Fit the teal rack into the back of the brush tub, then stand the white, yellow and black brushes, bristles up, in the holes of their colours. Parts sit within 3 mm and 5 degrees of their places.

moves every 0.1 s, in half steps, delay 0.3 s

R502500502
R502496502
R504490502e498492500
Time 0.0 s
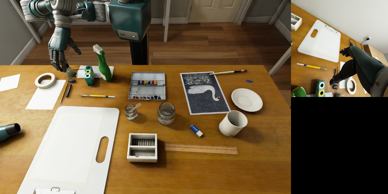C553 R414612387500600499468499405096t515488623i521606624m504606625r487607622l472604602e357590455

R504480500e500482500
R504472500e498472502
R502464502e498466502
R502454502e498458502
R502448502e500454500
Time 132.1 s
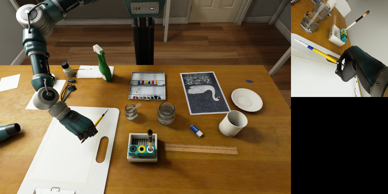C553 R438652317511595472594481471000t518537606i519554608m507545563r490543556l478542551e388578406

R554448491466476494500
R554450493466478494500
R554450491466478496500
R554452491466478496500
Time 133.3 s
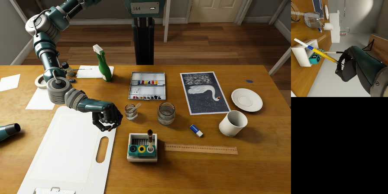C553 R471620308543552426591475534000t518537606i519554608m507545563r490543556l478542551e393588405

R546468490464482494500
R545472488464484494500
R543478486466486494500
R539486488470488496500
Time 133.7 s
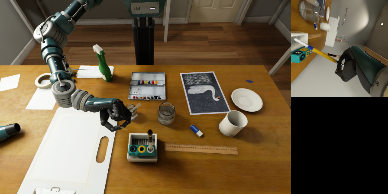C553 R481613305554530421584484552000t518537606i519554608m507545563r490543556l478542551e399594401

R531492488476490495500i504482486
R525502489482494497500
R516506491490496499500
hold
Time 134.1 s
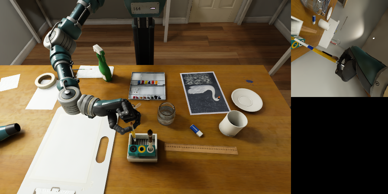C553 R489609302562511422578493562000t518537606i519554608m507545563r490543556l478542551e408599398

hold
hold
hold
hold
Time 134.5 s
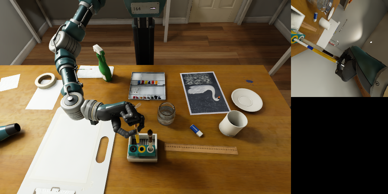C553 R491609300563507423577495563000t518537606i519554608m507545563r490543556l478542551e411600396

hold
R504498502
R508500502
R510500499498500498500
R510502499
R508502500498500498500
R508502502
